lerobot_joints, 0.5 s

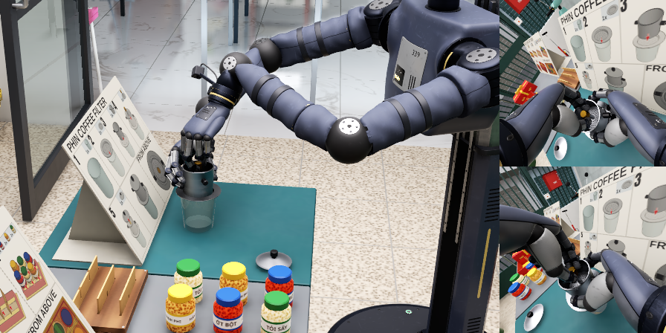R joints 66 30 -82 79 -87 16 -132, 640 35 118, -10 87 -48, 99 11 0, 59, tips 14 10 124, 23 84 126, 7 84 125, -10 43 56, -22 42 51. L joints 72 8 -66 78 28 -104 81, 640 38 156, 0 1 -100, -87 -49 0, 12, tips 15 -32 124, 24 -59 125, 6 -59 126, -10 -41 66, -21 -39 60. Torso joints 665. Base. Camera 1066 1636 929, -29 -86 -43, -95 31 2
{"right_j1.pos": 66.3, "right_j2.pos": 30.0, "right_j3.pos": -82.4, "right_j4.pos": 79.2, "right_j5.pos": -87.0, "right_j6.pos": 15.8, "right_j7.pos": -132.1, "right_grip.pos": 62, "right_thumb_x.pos": 14.1, "right_thumb_y.pos": 9.7, "right_thumb_z.pos": 124.1, "right_index_x.pos": 23.5, "right_index_y.pos": 84.4, "right_index_z.pos": 125.6, "right_middle_x.pos": 6.7, "right_middle_y.pos": 84.0, "right_middle_z.pos": 125.3, "right_ring_x.pos": -10.1, "right_ring_y.pos": 43.4, "right_ring_z.pos": 55.6, "right_little_x.pos": -22.0, "right_little_y.pos": 41.7, "right_little_z.pos": 50.8, "left_j1.pos": 71.9, "left_j2.pos": 8.2, "left_j3.pos": -65.6, "left_j4.pos": 77.6, "left_j5.pos": 28.3, "left_j6.pos": -104.3, "left_j7.pos": 80.8, "left_grip.pos": 13, "left_thumb_x.pos": 15.5, "left_thumb_y.pos": -32.0, "left_thumb_z.pos": 124.0, "left_index_x.pos": 23.7, "left_index_y.pos": -59.2, "left_index_z.pos": 125.4, "left_middle_x.pos": 6.3, "left_middle_y.pos": -59.0, "left_middle_z.pos": 125.9, "left_ring_x.pos": -9.8, "left_ring_y.pos": -40.6, "left_ring_z.pos": 66.2, "left_little_x.pos": -21.2, "left_little_y.pos": -39.3, "left_little_z.pos": 59.7, "t1.pos": 665.4, "forward.pos": 0.0, "left.pos": 0.0, "turn_left.pos": 0.0}

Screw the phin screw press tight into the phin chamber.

{"right_j1.pos": 66.5, "right_j2.pos": 30.0, "right_j3.pos": -82.6, "right_j4.pos": 79.3, "right_j5.pos": -87.2, "right_j6.pos": 15.7, "right_j7.pos": -131.7, "right_grip.pos": 47, "right_thumb_x.pos": 17.3, "right_thumb_y.pos": 45.8, "right_thumb_z.pos": 116.1, "right_index_x.pos": 22.5, "right_index_y.pos": 67.5, "right_index_z.pos": 123.6, "right_middle_x.pos": 6.3, "right_middle_y.pos": 64.8, "right_middle_z.pos": 120.9, "right_ring_x.pos": -10.3, "right_ring_y.pos": 43.7, "right_ring_z.pos": 55.4, "right_little_x.pos": -21.3, "right_little_y.pos": 40.9, "right_little_z.pos": 51.5, "left_j1.pos": 80.3, "left_j2.pos": 9.7, "left_j3.pos": -78.0, "left_j4.pos": 76.4, "left_j5.pos": 40.0, "left_j6.pos": -101.6, "left_j7.pos": 90.8, "left_grip.pos": 0, "left_thumb_x.pos": 16.2, "left_thumb_y.pos": -43.7, "left_thumb_z.pos": 120.9, "left_index_x.pos": 22.6, "left_index_y.pos": -52.0, "left_index_z.pos": 123.9, "left_middle_x.pos": 6.0, "left_middle_y.pos": -50.9, "left_middle_z.pos": 123.1, "left_ring_x.pos": -9.8, "left_ring_y.pos": -40.6, "left_ring_z.pos": 64.2, "left_little_x.pos": -21.2, "left_little_y.pos": -39.3, "left_little_z.pos": 57.7, "t1.pos": 664.7, "forward.pos": -0.1, "left.pos": 0.0, "turn_left.pos": 0.0}
